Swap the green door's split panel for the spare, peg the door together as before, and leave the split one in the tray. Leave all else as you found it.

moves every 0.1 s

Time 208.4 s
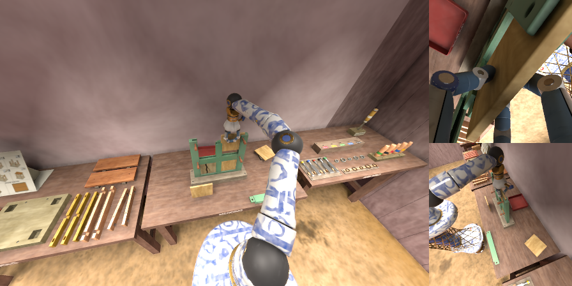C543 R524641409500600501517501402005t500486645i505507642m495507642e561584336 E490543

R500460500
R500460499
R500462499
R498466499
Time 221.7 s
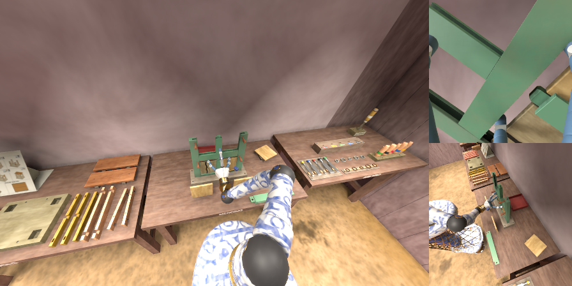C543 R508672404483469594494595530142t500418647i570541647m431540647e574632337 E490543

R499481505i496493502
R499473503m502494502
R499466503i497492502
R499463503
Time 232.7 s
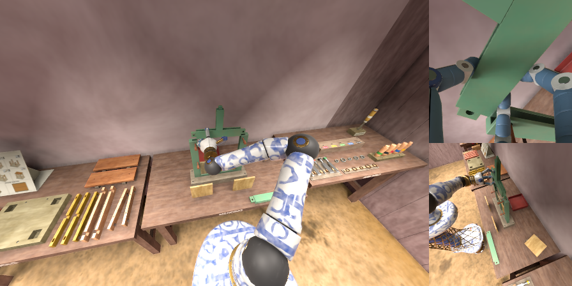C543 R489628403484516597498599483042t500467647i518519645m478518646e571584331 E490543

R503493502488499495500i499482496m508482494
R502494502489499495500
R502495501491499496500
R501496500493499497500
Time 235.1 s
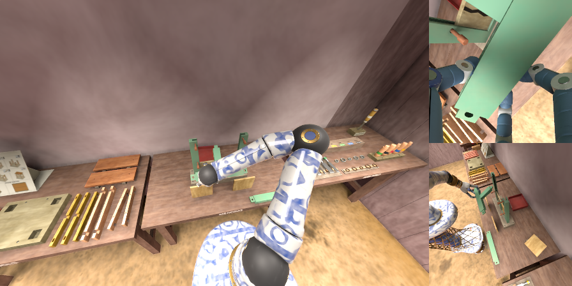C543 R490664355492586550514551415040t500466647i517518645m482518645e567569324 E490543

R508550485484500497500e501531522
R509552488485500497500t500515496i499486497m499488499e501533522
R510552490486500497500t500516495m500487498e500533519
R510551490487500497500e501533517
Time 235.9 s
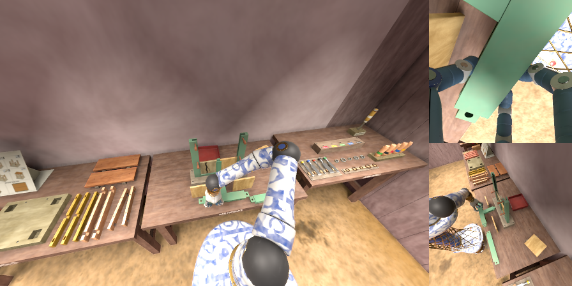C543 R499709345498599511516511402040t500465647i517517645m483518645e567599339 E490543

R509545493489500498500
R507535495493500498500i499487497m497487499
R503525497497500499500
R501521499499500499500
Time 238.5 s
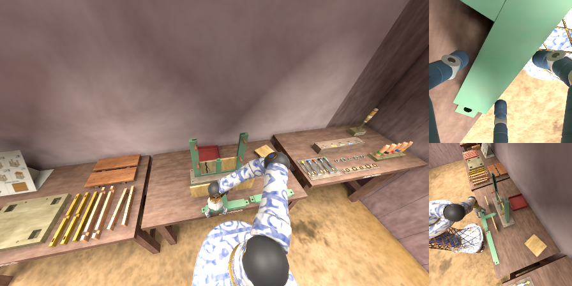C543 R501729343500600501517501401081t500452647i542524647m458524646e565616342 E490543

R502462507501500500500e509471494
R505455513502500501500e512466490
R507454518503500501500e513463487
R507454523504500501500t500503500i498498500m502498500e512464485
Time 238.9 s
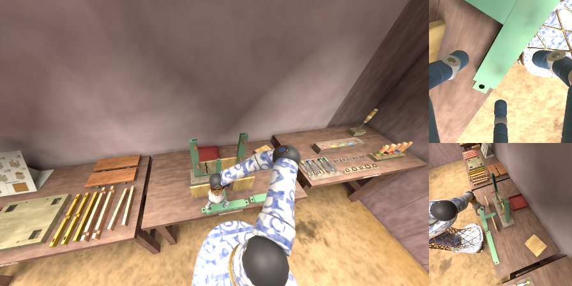C543 R503711348499600504516504401081t500452647i542524647m458524646e570602338 E490543

R504455527504500500500t500508500i493496500m507496500e509468486
R501458531504500500500t500512500i490494500m510494500e504473489
R495463535504500501500t500512500i489494500m510494500e500480493
R490467538504500501500t500512500i489494500m510494500e494486498
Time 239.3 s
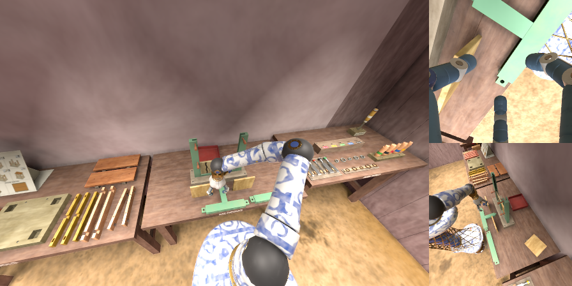C543 R503693360498599510516510402061t500462647i534519647m467519646e572590334 E490543

R486471541505500501500t500512500i489494500m510494500e488493503
R481476543504500501500t500502500i498499499m501499500e484498508
R481481546t500512496i485491494m515492495e479504512
R482485548500500500500t500502500i497498500m502499500e476510515
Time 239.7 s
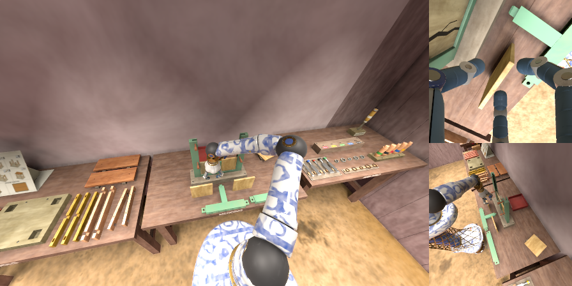C543 R496683379497599514516515402041t500472646i524514646m475515646e565589337 E490543

R485492550496500499500t500503501i497498501m503499501e472520518
R488497550492500498500t500505499i494496498m507496498e465526520
R491501542492500498500t500521491i476486486m525486486
R494502532494500498500t500499501i502501501m499500501
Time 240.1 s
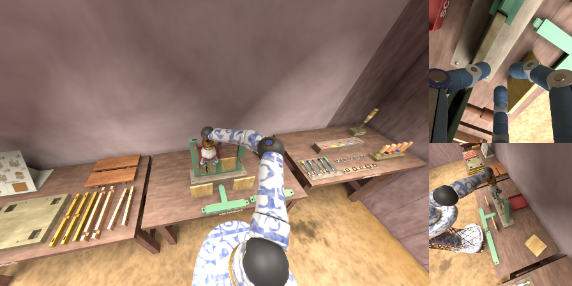C543 R491680398499600504517504401017t500482644i513508642m486508643e552598344 E490543

R497502517497500499500t500493503i508505504
Rt500487505
hold
hold
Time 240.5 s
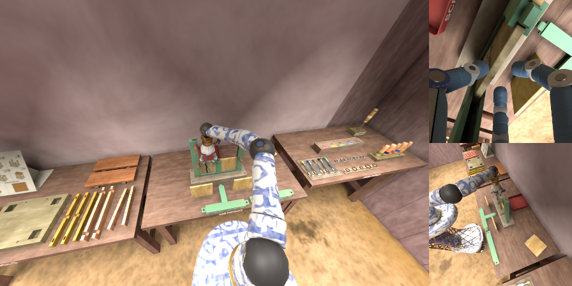C543 R490681402500600501517501401032t500476646i521512646m479512647e547601346 E490543

R500500501
hold
R500506500
R500517500
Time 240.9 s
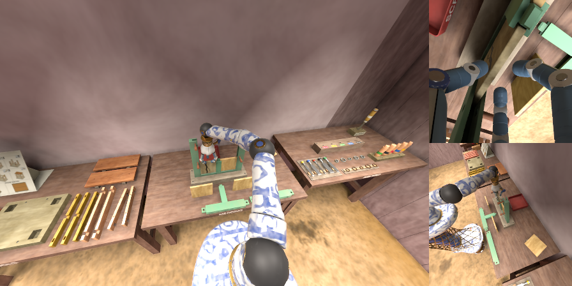C543 R490681403500600501517501401034t500475647i521512646m478512647e547602346 E490543

R500525501
R500527501
R499525500
R499520501
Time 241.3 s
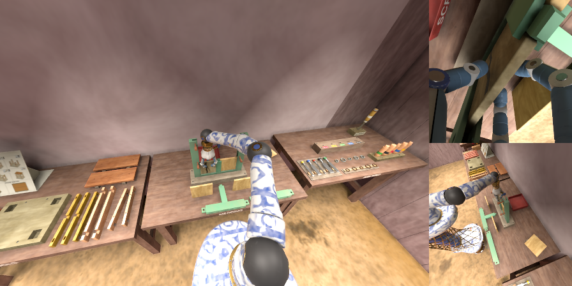C543 R490692403500600501517501401034t500475647i521512646m478512647e546608347 E490543

R500513502
R501506501500500500500
hold
hold
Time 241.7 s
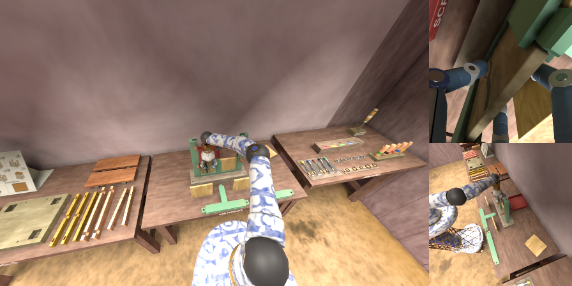C543 R490696403500600501517501401034t500475647i521512646m478512647e545610348 E490543

R500499500t500506500i496497500m505497500
Rt500511500i491495500m510494500
Rt500512500i490494500m511494500
Rt500504498i494497497m507496497
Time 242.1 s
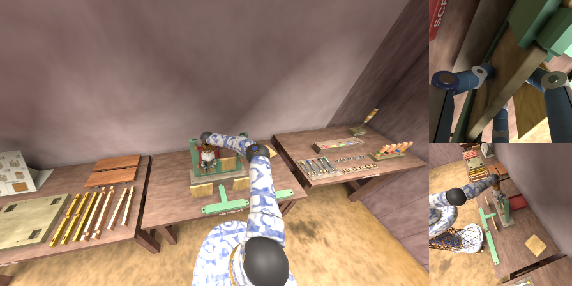C543 R490696403500600501517501401016t500484647i514509647m486509647e545610347 E490543

Rt500515492i481489488m519489487
Rt500526483i470482475m530481474
Rt500532478i469480471m531479470
Rt500532477i475480476m525480475
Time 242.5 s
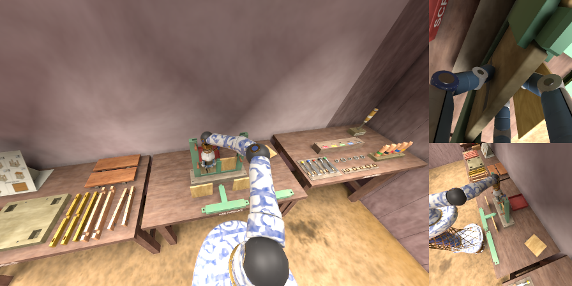C543 R490696403500600501517501401005t500485645i505507642m495507642e545610347 E490543

Ri472480472m529480471
Rt500531478
hold
R500492500
R500479500
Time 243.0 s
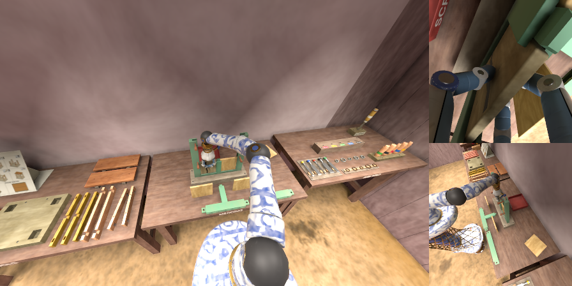C543 R490694403500600501517501401005t500486645i505507642m495507642e545609347 E490543

R500468499
R500463499
R500461500e503484497
R500462500e504484495
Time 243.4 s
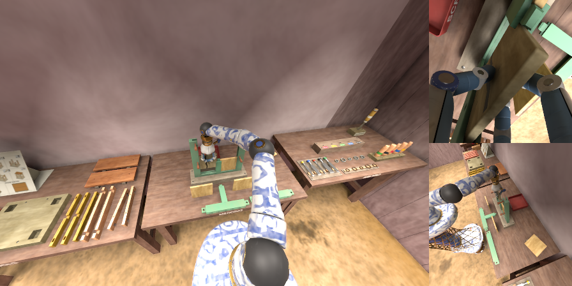C543 R490678403500600501517501401005t500486645i505507642m495507642e547602346 E490543

R500463499
R500462499
R500463500
R500466500
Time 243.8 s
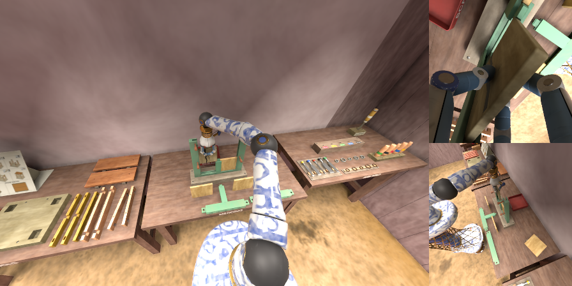C543 R490663403500600501517501401005t500486645i505507642m495507642e547594344 E490543

R506475501
R515487502
R520496506
R518499511
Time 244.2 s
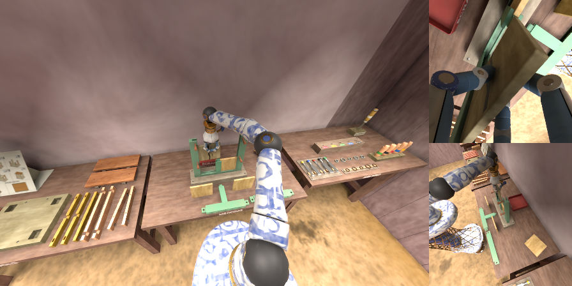C543 R496658405500600501517501401005t500486645i505507642m495507642e549591342 E490543

R511500521
R501502533501500500500
R497508536504500501500
R499517531509501501500
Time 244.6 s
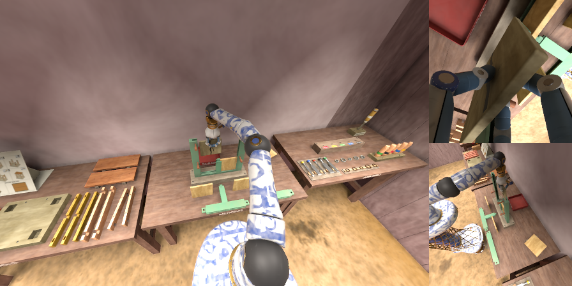C543 R497660417499600504516504401005t500486645i505507642m495507642e542596345 E490543

R505524523514501501500
R509531518517501502500
R510534514519502503500e535505495
R510536513519502503500
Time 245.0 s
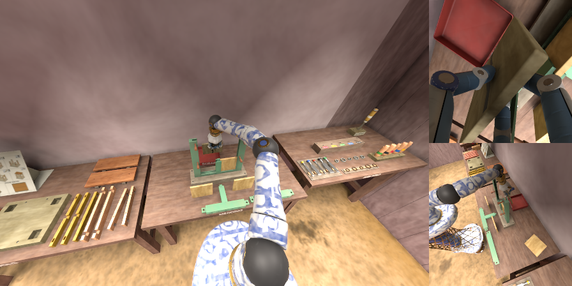C543 R500673426497596528513528405005t500486645i505507642m495507642e549599345 E490543

R510536512519502503500
R510536512519502503500
R508531510517501503500
R506525508514501503500
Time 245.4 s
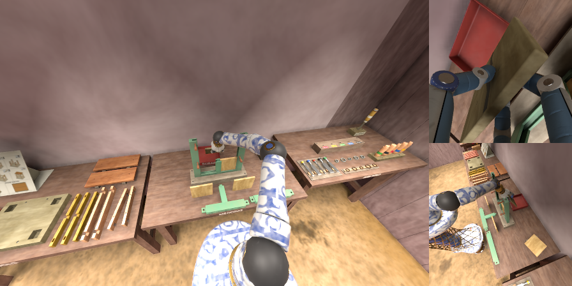C543 R504687432495586551510551415005t500486645i505507642m495507642e557602344 E490543

R504517504510500502500
R502508501
R500501500501500501500
hold
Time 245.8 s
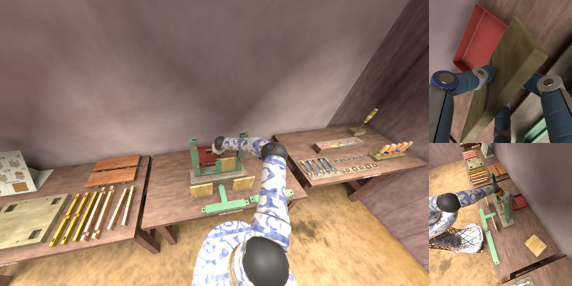C543 R505690433493583556509556418005t500486645i505507642m495507642e559604343 E490543

R500500499
B502501500
B508504500
B517507500
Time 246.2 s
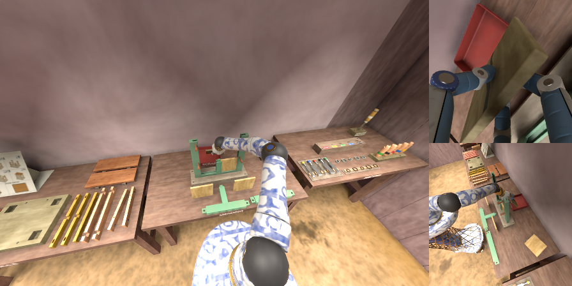C543 R505690433493582556509557418005t500486645i505507642m495507642e559604343 E490543

R499500501 B526511501
B532513501
B536515501
B537516501
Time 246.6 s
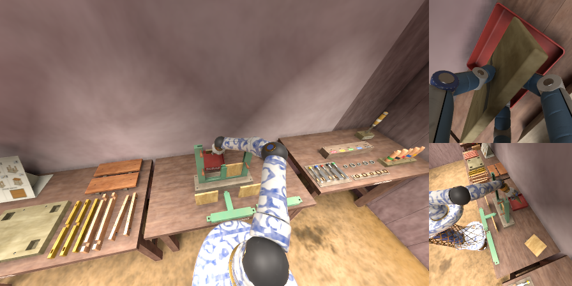C543 R505690433493583556509556418005t500486645i505507642m495507642e560604341 E490543

B535515501
B530513500
B523510500
B515506500
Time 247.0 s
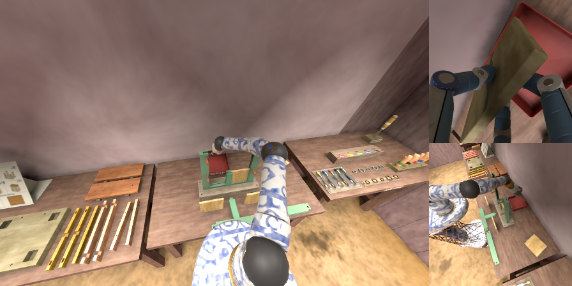C543 R505690433493583556509556418005t500486645i505507642m495507642e560604342 E490543

hold
hold
hold
hold
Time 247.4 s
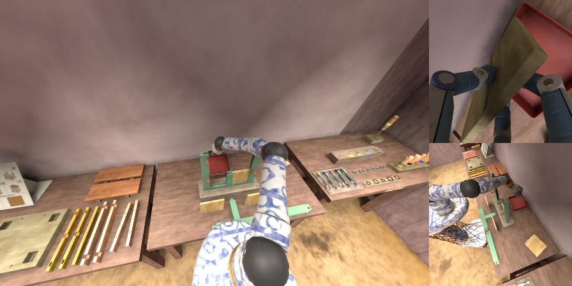C543 R505690433493583556509556418005t500486645i505507642m495507642e559604343 E490543

hold
hold
hold
R500511502
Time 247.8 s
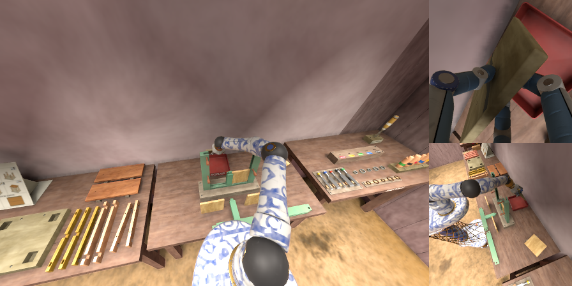C543 R505691433493583556509556418005t500486645i505507642m495507642e559604343 E490543

R500523505500500501500
R501530507
R501530506501500501500
R500530506501500502500
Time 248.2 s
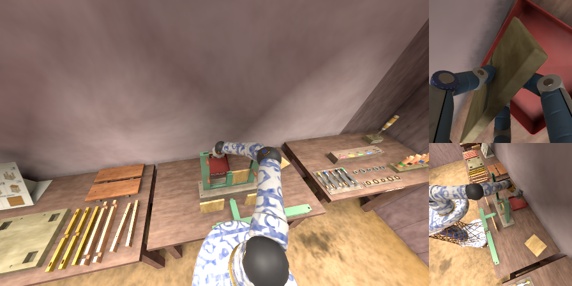C543 R505703436492582556508557418005t500486645i505507642m495507642e556612345 E490543

R500529506
R501524505
R500516503
R500511502
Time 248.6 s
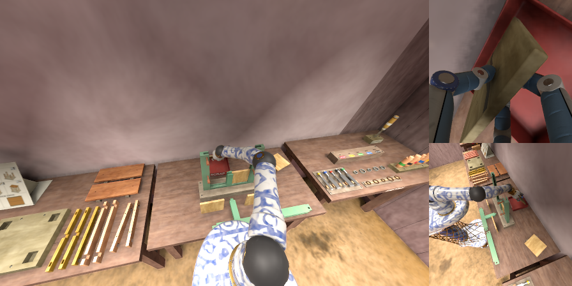C543 R505713438491582556507557418005t500486645i505507642m495507642e554620346 E490543

R500510501t500524485i478484480m523484479
R500506501t500509496i492494495m509494495
R500501500t500499500i500500501m499500500
R500498498500501500500t500499500i501501500m499501500
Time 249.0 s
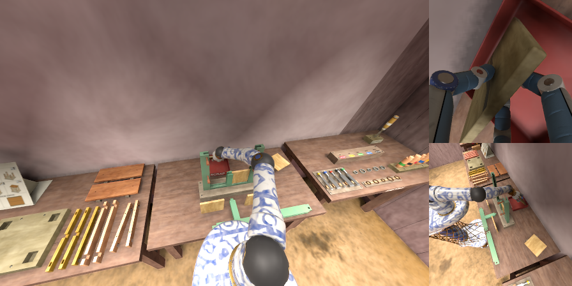C543 R505715438491582556507557418008t500483646i506508643m494508643e552622346 E490543

R500497497t500499499i501501499m499501499
R501496496500500499500t500499499i502501499m499501499
R501495496t500495500i506502501m494503501
R500495496500500499500t500491501i510503503m489503503
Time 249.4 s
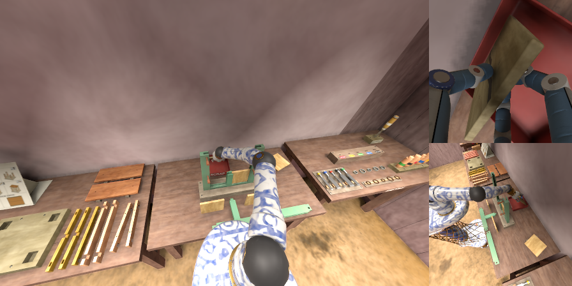C543 R506713437493582557507557418016t500480645i510510643m490510643e553620346 E490543

R500496496t500495501i509502503
R500497495t500493501i511504503m488503503
R501496495t500489500i513506501m487505501
R501497494t500491500i512505501m489505501
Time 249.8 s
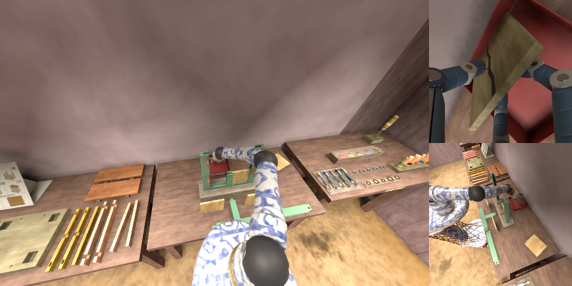C543 R506712435493582556507557418042t500469646i523515646m476515646e555618346 E490543

R501497493t500499500i503500500m497501500
R500498492t500498500i504501500m496501500e507499498
R501499492t500493500i507504500m493503500
R501503492499500499500i508504500m492504500
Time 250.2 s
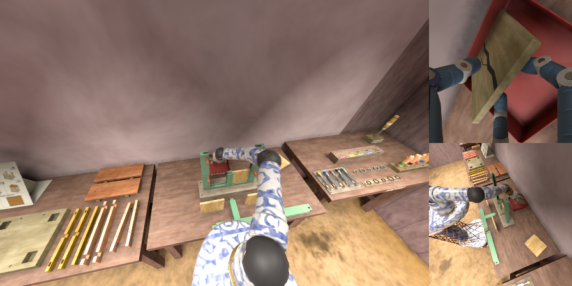C543 R506711431493582556508557418055t500464646i530518646m470518647e557617345 E490543

R501507491498500499500
R501510490497500500500
R501509491
R500506494499500500500
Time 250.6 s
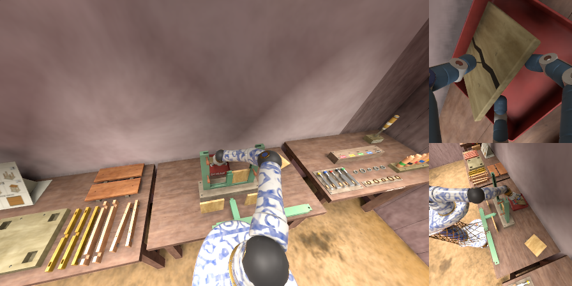C543 R506714428493584554508554416064t500460646i534520646m465520647e558617345 E490543

hold
hold
hold
R500506500498500500500t500495500i505502500m496502500
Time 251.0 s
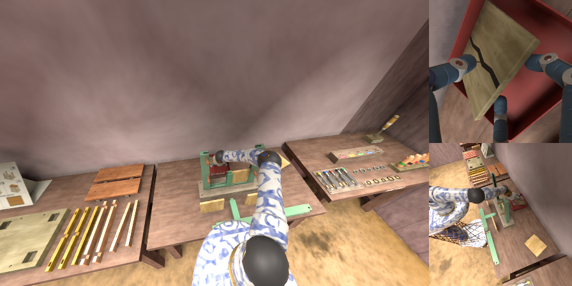C543 R506715428494584554508554416064t500460646i534520646m465520647e558618345 E490543

R500512499497500500500t500497500i503501500m498501500
R500514499497500499500t500492500i508504500m493504500
R501513499497500499500t500492500i507504500m491505500
R501513499497500500500i507504500
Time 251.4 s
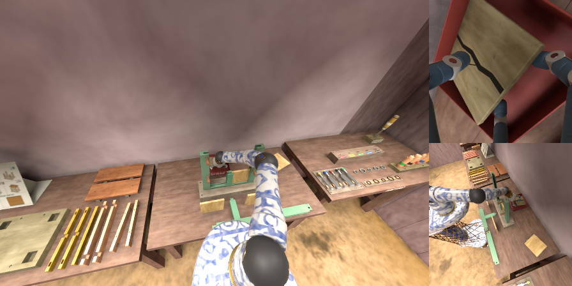C543 R507721427494587549508550414081t500452646i542524646m458525647e556621346 E490543

R500512499497500500500t500498500i503502500m498501500
R500511499496500499500t500495500i506503500m497502500
R500510500495500499500t500494500i507504500m495502500
R500507502494500499500i505502500m494503500
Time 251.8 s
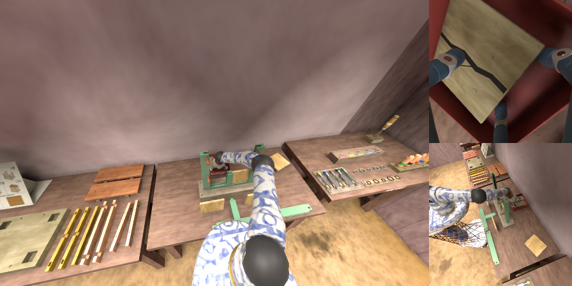C543 R507726427495590544509544411094t500446646i548528647m453528647e553625346 E490543

R500504502493500499500i502501500m495502500
R499502502493500499500
R500501502493500500500m499500500
R500502500493500500500m501499500
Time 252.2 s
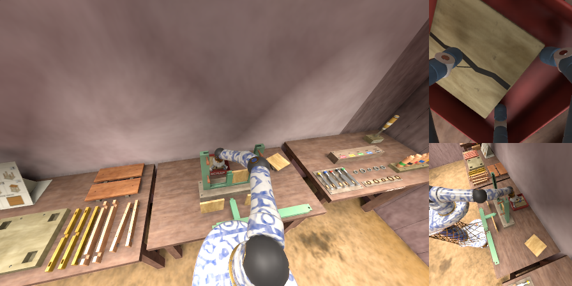C543 R507727427495594534509534406098t500444646i549529647m450529647e549629347 E490543

R500501498494500499500i499499500
R500501497494500499500
R500501497494500499500
R500501497494500499500m501500500
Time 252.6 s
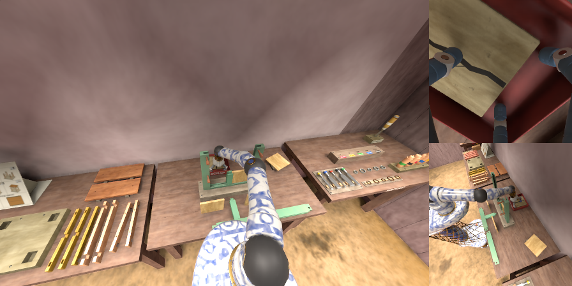C543 R507728426497597525510525404096t500444646i548528647m451528647e546631347 E490543

R500500497495500500500
R501500498497500500500
hold
R500500500
hold
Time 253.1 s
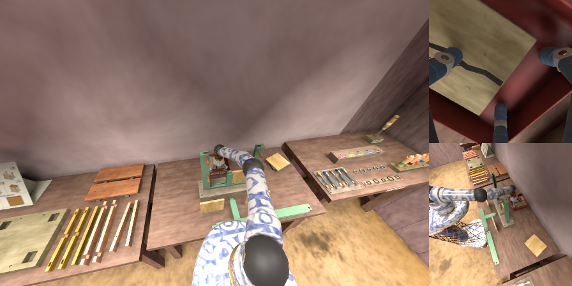C543 R507728425497598522510522403096t500444646i548528647m451528647e544632347 E490543

R500498500
R500485500
R500469499t500502500i497499500m502499500
R501456496t500508500i493496500m507496500
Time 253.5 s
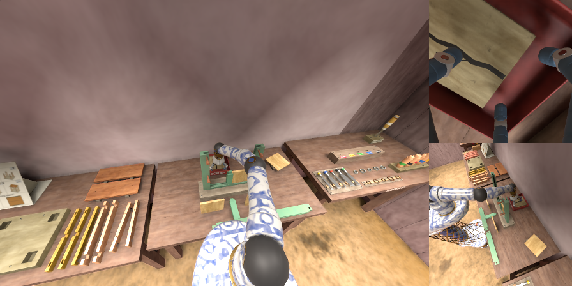C543 R507722425497598522510522403095t500445646i548528647m452528647e547628347 E490543

R502451491t500511500i490494500m510494500
R504452482500499500500t500510500i490494500m510494500
R505455474t500507500i495497500m506496500
R506457468501498500500t500509499i488493498m512493498
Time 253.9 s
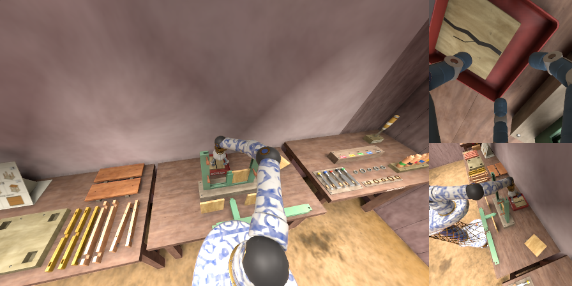C543 R508702418497597523511523403072t500456646i538522647m462522647e557610345 E490543

R506459466501498500500t500501500i498499500m502499500
R507460465500498500500t500502500i497498500m504498500e527462481
R507461464500498501500t500515497i483490495m518490495e526465479
R507464461501498501500t500502500i500500501m500500501e524465476
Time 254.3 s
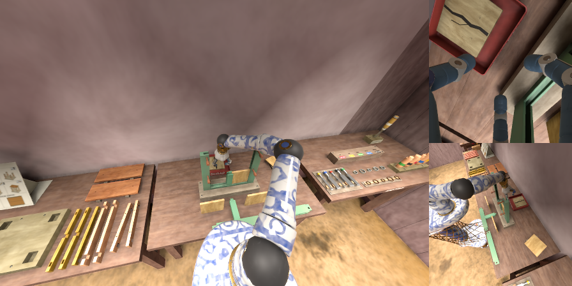C543 R511686403496597526514526404057t500462646i531518646m469518646e569593336 E490543

R507468458i503502501m497502501e521466473
R508474456501499500500e519468472
R508480452501499500500e518470470
R509487449501499501500e517473469
